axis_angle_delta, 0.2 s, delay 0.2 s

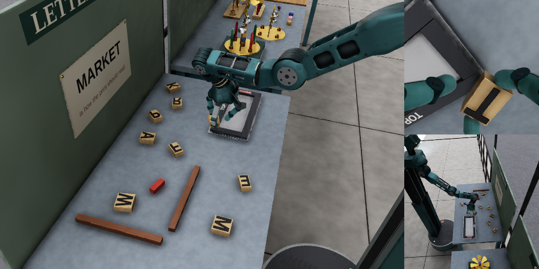R 547 -55 923, 7 -4 -100, 81 59 3, 49, tips 0 -27 150, 31 18 152, -31 18 152. Base. Camera 160 845 1674, 34 -68 -65, -88 -48 4

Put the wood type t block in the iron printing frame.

position: -2.7 -4.1 -0.8; rotation: -0.11 0.19 0.97 44.5; gripper: 3.4; thumb: 0.0 0.0 0.0; index: -1.1 -0.7 -0.4; middle: 1.1 -0.6 -0.4
